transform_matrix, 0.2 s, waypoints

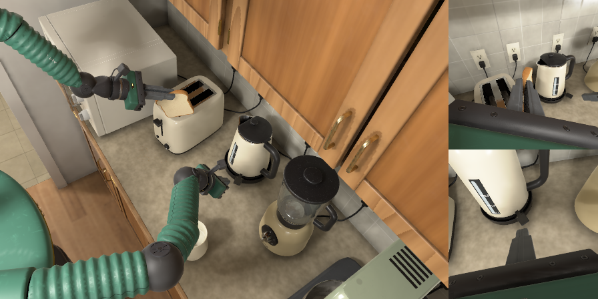R 717 -107 1049, 64 6 -77, 8 -100 -1, 0. L 685 160 1261, 87 -29 -39, -42 -86 -29, 6. Camera 262 -539 2091, 42 42 -81, 78 -63 8
right matrix: 0.764 0.083 0.640 0.717 0.060 -0.997 0.057 -0.107 0.643 -0.006 -0.766 1.049; gripper: 0.000
left matrix: 0.253 -0.423 0.870 0.685 -0.422 -0.858 -0.294 0.160 0.871 -0.293 -0.395 1.261; gripper: 0.006

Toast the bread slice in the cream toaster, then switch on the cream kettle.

right matrix: 0.766 0.083 0.638 0.717 0.060 -0.997 0.057 -0.106 0.640 -0.005 -0.768 1.050; gripper: 0.001
left matrix: 0.490 -0.246 0.836 0.733 -0.260 -0.957 -0.129 0.172 0.832 -0.154 -0.533 1.261; gripper: 0.007
